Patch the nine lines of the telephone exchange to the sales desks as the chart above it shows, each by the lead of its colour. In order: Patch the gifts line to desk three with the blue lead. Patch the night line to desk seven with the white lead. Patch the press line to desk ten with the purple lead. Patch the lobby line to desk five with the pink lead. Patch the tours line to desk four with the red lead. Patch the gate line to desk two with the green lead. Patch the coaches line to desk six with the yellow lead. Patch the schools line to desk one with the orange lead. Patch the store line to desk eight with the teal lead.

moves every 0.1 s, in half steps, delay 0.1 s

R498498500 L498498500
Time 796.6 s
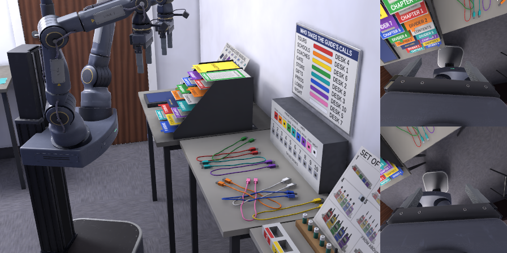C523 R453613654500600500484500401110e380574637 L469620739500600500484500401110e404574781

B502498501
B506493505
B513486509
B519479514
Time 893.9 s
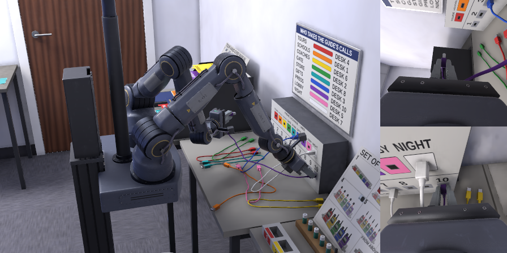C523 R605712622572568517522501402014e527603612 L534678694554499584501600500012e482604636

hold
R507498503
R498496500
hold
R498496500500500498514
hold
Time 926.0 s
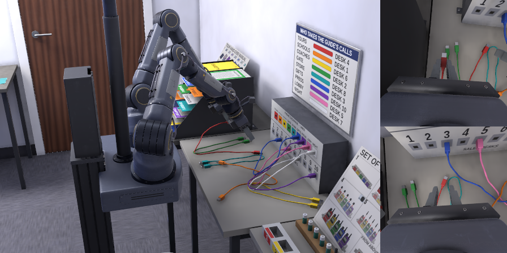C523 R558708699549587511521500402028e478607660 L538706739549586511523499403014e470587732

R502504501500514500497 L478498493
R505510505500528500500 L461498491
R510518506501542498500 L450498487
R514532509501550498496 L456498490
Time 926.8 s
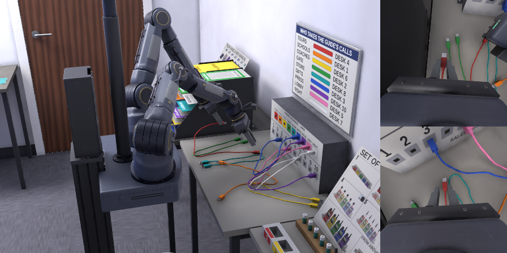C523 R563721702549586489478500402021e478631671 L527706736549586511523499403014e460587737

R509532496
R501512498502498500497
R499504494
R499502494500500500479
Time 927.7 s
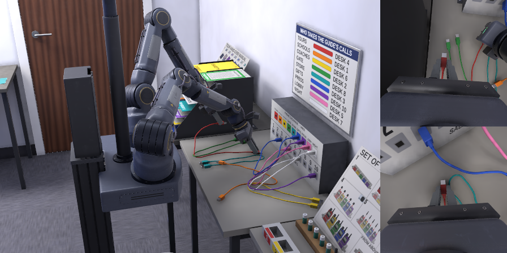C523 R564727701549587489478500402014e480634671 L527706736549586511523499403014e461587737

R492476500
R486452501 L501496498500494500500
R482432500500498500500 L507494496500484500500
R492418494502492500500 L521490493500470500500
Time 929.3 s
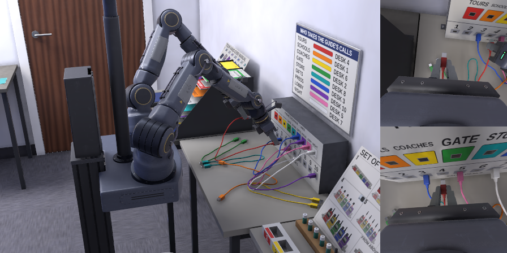C523 R584711689548587510520500402014e501612653 L554696726549586511523499403014e472587730

hold
hold
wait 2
R506500501500498500500
R515500501
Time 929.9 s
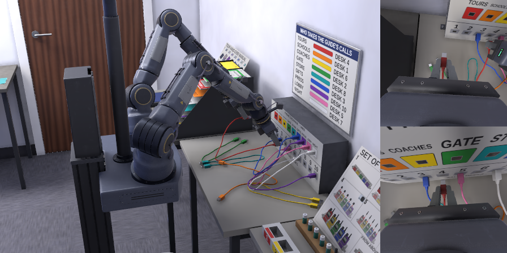C523 R584712689548587510521500402014e502613653 L554696726549586511523499403014e473587730

R519504502
R519504502500500498500
R519502502
R521498503
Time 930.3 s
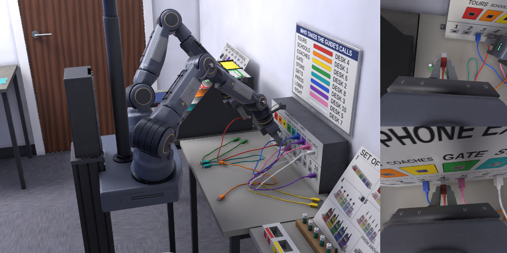C523 R588712689548587510521499402014e504615653 L554696726549586511523499403014e473587730

R524498505501500498500
R524498505503500495500
R519498504
R515498503
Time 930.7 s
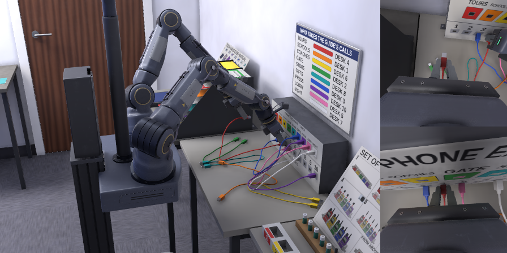C523 R591712690548587510521499402014e506617653 L553696726549586511523499403014e473587730

hold
hold
R506498501
R500498498
R498498499501498496500 L500498498
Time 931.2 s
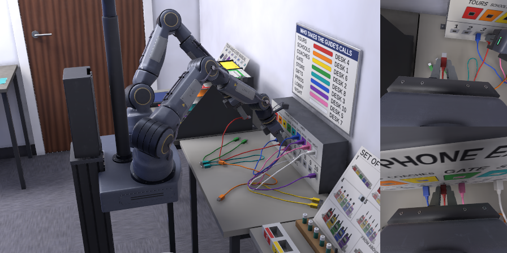C523 R591713690549587510521500402014e505616653 L554696726549586511523499403014e473587730

R498496499501498498514
R498496499500500498500
hold
hold
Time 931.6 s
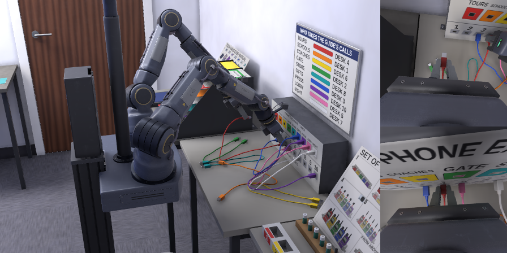C523 R591713690550586510521499402014e505616654 L554696726549586511523499403014e473587730

hold
R498498499
hold
hold
hold
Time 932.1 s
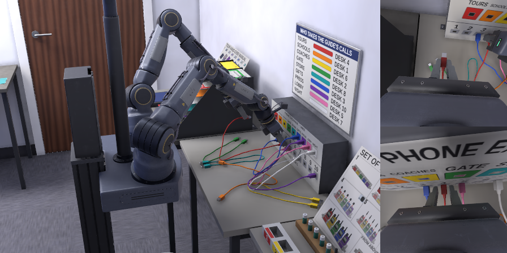C523 R590712690550586510521499402028e504616654 L554696726549586511523499403014e473587730

R493490496
R485476495e485484499 L499498496
R474454494e472464494 L504496493
R463436490e462448488 L516492488
R455420482e452434480 L532484480
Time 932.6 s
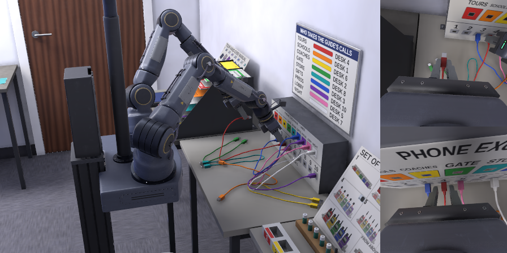C523 R587706690550586510521499402028e499609652 L555695726549586511523499403014e473587730

R450416473e450430471 L547480473
R457430446500500502500e459430456 L563474463
R465448422 L573472460
R472462414500500502500 L568482466
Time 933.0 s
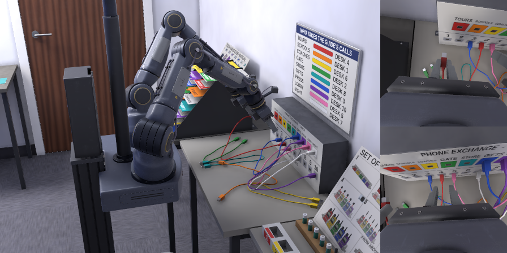C523 R577691681550586511521500402028e490594644 L566691720549587511523499403014e480591729

R476468423 L555496479
R481476443 L539504493
R488484466500498500500 L525504500
R494492485 L511502502
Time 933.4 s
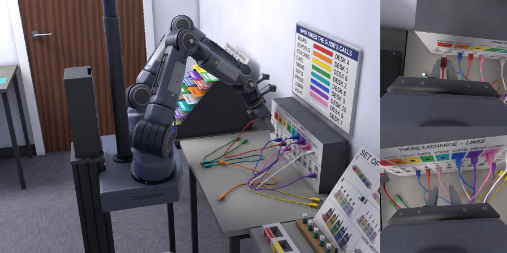C523 R573685668549586511522500402028e487586635 L577691716549587511523499403014e487595728

R498498492
hold
hold
L506498501
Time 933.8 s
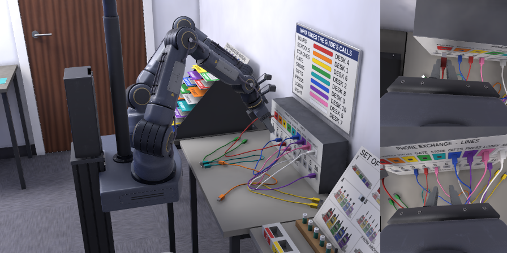C523 R573684666549586511522500403028e487585634 L578691717549586511523499403014e487595728

L513500503500502500500
L517502504
L519502504
L519500504501500498500
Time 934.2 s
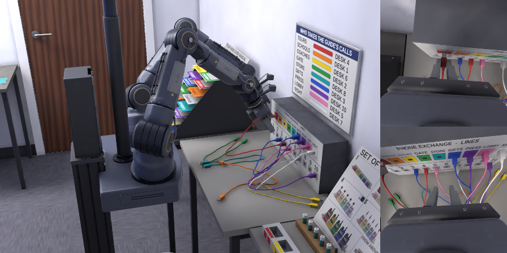C523 R573684666549586511522500403028e487585634 L581691718549587510522499402014e489597729

L521498503
L521498503
L524498505501500496500
L519498502
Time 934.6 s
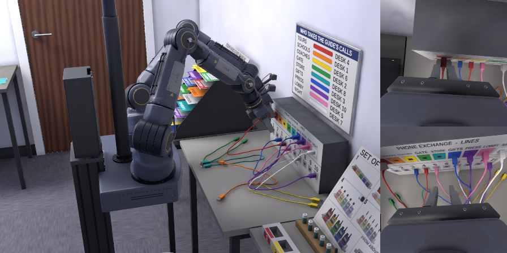C523 R572684666549586511522500403028e487586634 L584692718549587511522499402014e491599729

L517498502
hold
hold
L506498501
L500496498
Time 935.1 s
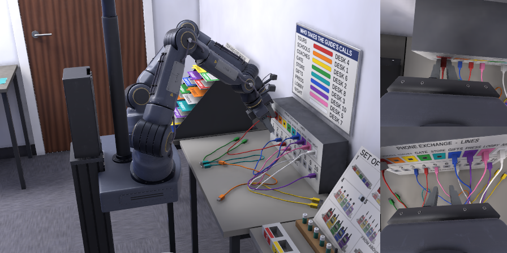C523 R572684666549586511522500403028e487586634 L584692718549586511522499402014e491599729

L498496499
L498496499500500498514
L500496498500500498500
hold
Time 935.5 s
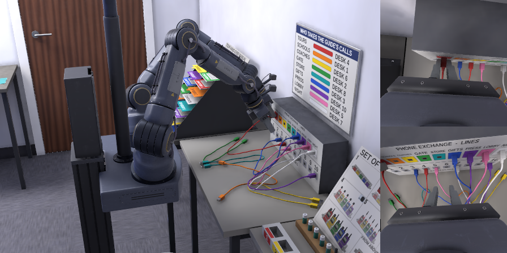C523 R573684666549586511522500403028e487585634 L584692718550586510522499402014e491598729

R498498499
hold
L497498497
hold
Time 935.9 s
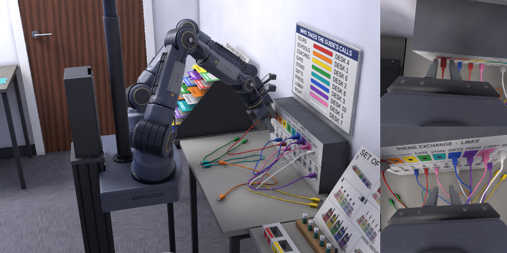C523 R573684666549586511522500403028e487585634 L584691718551586510522499402028e490598729

hold
hold
R494502510500496500500 L493488497
R487506526500492500500 L485476497
R476512549500484500500 L470460497500498500500
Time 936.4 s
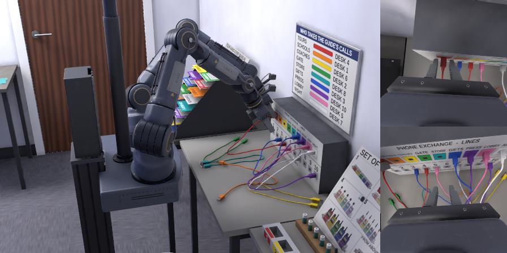C523 R572685668549587512524500403028e487586635 L583690718551586510522499402028e489597729

R468518573500474500500 L453448503500494500500
R461522589500468500500 L436452523500484500500
R457526598500466500500 L420462545500472502500
R454528601500466500500 L415470557500466502500
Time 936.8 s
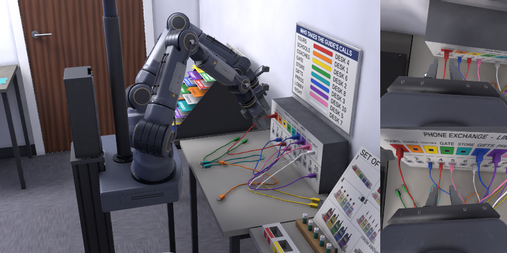C523 R565689684545587521542500409028e488589639 L572681721550586515530499405028e476587728

R455526599502464500500 L415472557500466502500
R454526601502464500500 L411472558500466502500
R455526599502464500500 L412472555500466502500
R456526594500466500500 L419474550500468502500
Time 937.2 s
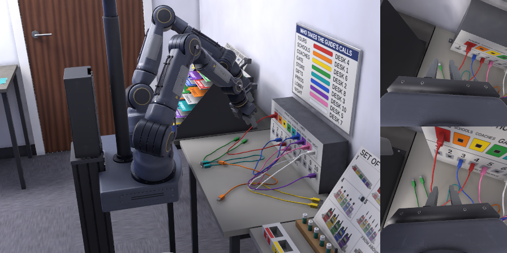C523 R556695706539587532564500423028e491596645 L554675734544586526553499415028e461580725

R463522580500472500500 L432476543500472502500
R472514558502480500500 L452482530500480502500
R482508535502486500500 L467490518500488502500
R491502514 L485494506
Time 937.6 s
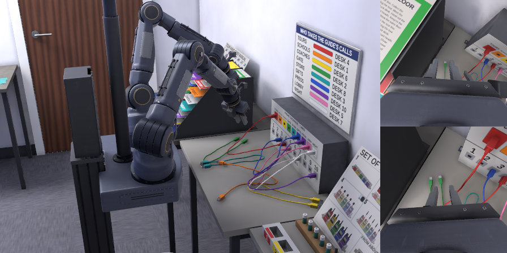C523 R549700722533586538577499436028e494601649 L541671742538586534567500426028e453577724

hold
hold
hold
R500506500
R502520501
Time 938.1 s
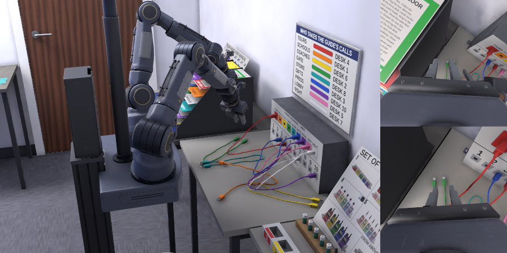C523 R549700723532586539578500437028e494602650 L540671743537586534568500426028e452577724

R506540507500498502500
R509556512
R512574518
R513578520
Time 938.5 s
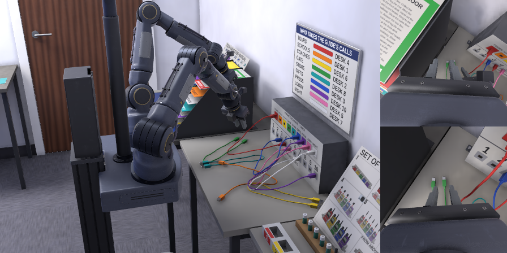C523 R550710726531587539578500438028e498611654 L540671743537586534568500426028e452577724

R512574518
R509562514
R506542509
R503526505
